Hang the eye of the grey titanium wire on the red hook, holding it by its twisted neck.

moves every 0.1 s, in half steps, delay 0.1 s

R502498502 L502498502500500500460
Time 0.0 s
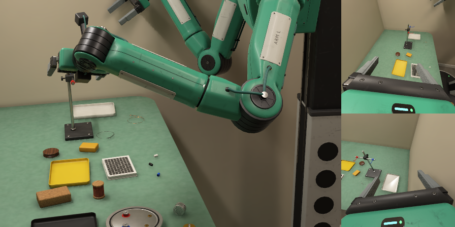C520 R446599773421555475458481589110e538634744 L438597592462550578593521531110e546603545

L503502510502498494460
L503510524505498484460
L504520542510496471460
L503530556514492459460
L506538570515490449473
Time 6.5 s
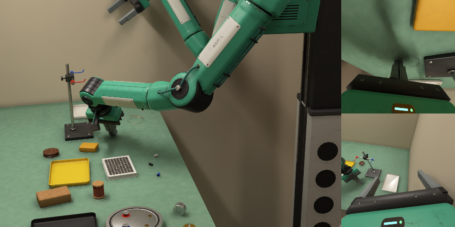C520 R446599774421556475458481589110e537634744 L447682697518586548406500534001e512619616

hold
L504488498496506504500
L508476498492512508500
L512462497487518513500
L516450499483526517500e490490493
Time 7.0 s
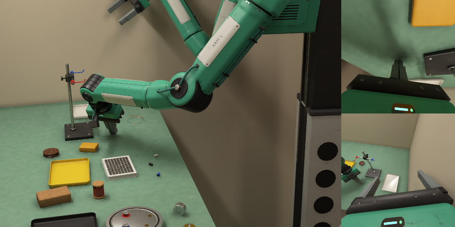C520 R446599774421556475458481589110e537634744 L448680697517588545408498538001e512619615

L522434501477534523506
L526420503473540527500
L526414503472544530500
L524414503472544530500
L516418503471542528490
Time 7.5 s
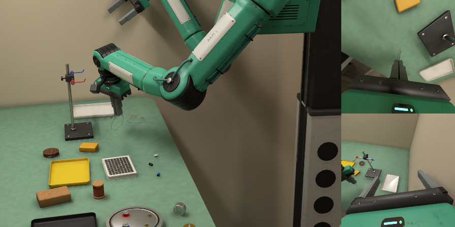C520 R446599774421556475458481589110e538634744 L454659698504598518429490570001e504612611

L506420504471542528500e444442507
L492426500471544528500e434426506
L478434497472544530500e432414504
L462446494471542528500e438412505
L447456489473538525500e450422507
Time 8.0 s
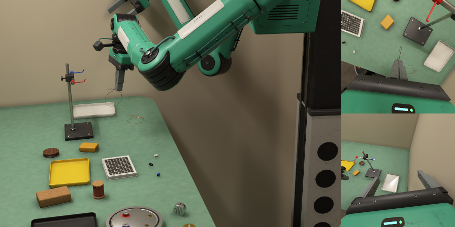C520 R446599774421556475458481589110e538634744 L453642698481598497460496592000e492598612

L443470487479532521500e468448506
L447482489483526517500
L459490490489518513500
L474494493494510508500
L488498495498504504500
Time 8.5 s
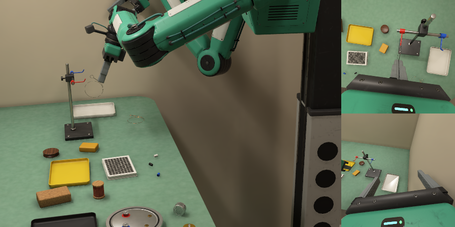C520 R446599774421556475458481589110e537634744 L438635696460591486487510599000e483583613

L498498496500502502500
hold
L502498498
hold
hold
L504498498502508500500
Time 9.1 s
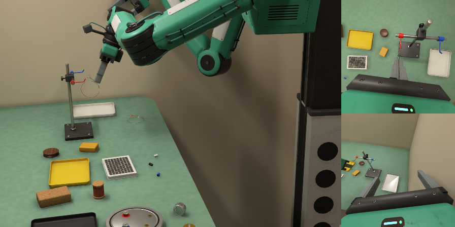C520 R446599774421556475458481589110e537634744 L437635696459590486489510599000e483583613

L506496496506516500500
L508496494510524499500
L508496492512530497500
L508498492514538497500
L508498492516544497500
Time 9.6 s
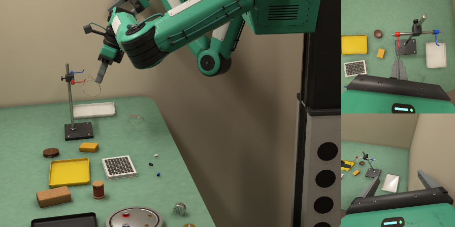C520 R446599774421556475458481589110e537634744 L438634695459591501509503600000e484583605

L506498492518548497500
L504496492518548497500
L499496490518548497500
L497498490518548495500
L495498490518548495500
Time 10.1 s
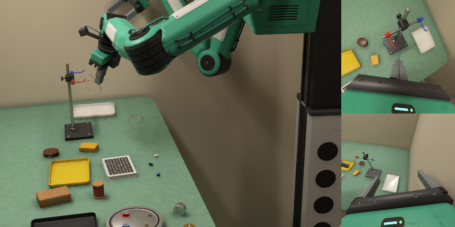C520 R446599774421556475458481589110e537634744 L438634692471589534555486583000e488582586

L496498492518546497500
L494498492518546497500
L492498492516544497500
L492498492514538497500
L494498496512530497500
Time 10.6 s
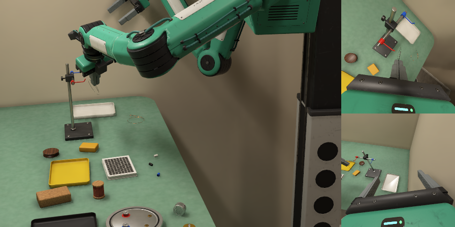C520 R446599774421556475458481589110e537634744 L436634691492583555581474552000e490582581

L496498498508522500500
L498496498506514500500
hold
L502498498500502500500
hold
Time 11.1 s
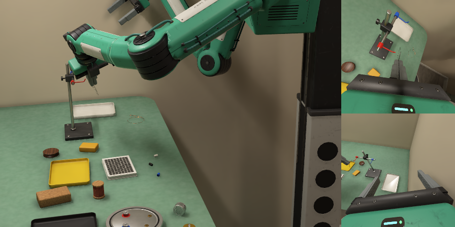C520 R446599774421556475458481589110e537634744 L435634690500581559587471540000e490583582

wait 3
L498504498
L492508496
L490512497
L492512498
L494512498
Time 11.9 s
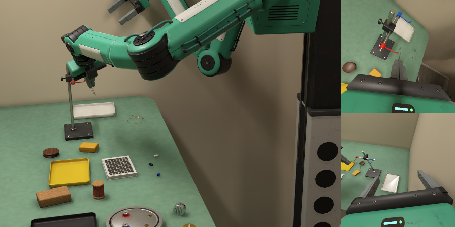C520 R446599774421556475458481589110e537634744 L433636690500581559587471541000e490584583

L496510498
L496510498
L494508498
L492504498
L492500496
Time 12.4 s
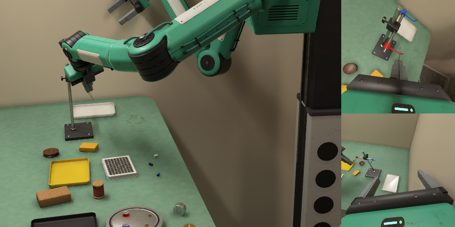C520 R446599774421556475458481589110e537634744 L431639690500581559587471541000e490585585

L494498496
L496498498
hold
L502500498
hold
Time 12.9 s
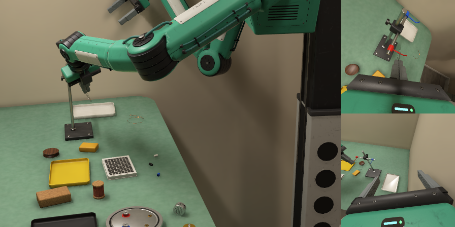C520 R446599774421556475458481589110e537634744 L429640689500581559587471541000e489585586

L502498498
hold
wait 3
L502498500500502500526
hold
hold
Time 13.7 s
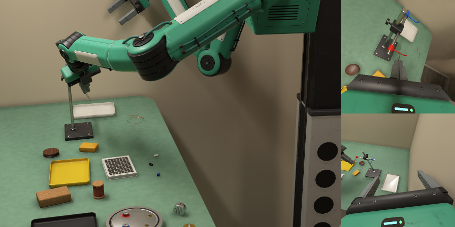C520 R446599774421556475458481589110e537634744 L429640689500581559587471540010e489585586

hold
hold
hold
hold
hold
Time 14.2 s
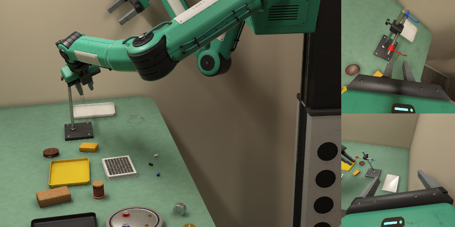C520 R446599774421556475458481589110e537634744 L429640689500581559587471540026e489585586

L503488490
L503474482
L502456468
L504442460
L501428448
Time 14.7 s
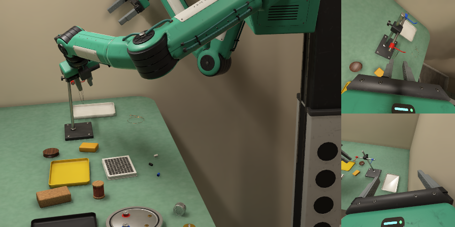C520 R446599774421556475458481589110e537634744 L429632683500581559587471540026e490581580

L503422444
L503430450
L502448464
L501472482
L502490494
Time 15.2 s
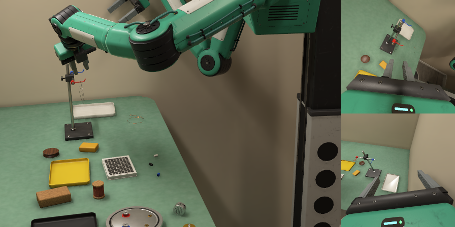C520 R446599773421556475458481589110e537634744 L429617672500581559587471540026e491574571

L504498500500500500500
hold
hold
hold
hold
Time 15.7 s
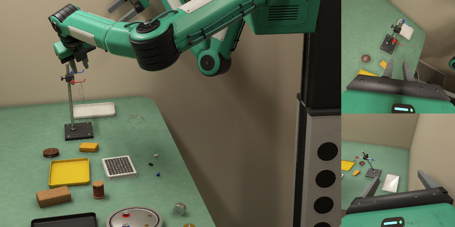C520 R446599774421556475458481589110e537634744 L429616672500581559587471540026e491574570

hold
hold
hold
hold
hold
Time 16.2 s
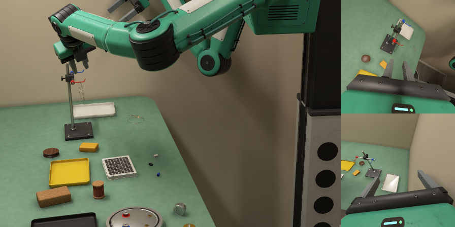C520 R446599774421556475458481589110e537634744 L429617672500581559587471540026e491574570

hold
hold
hold
hold
hold
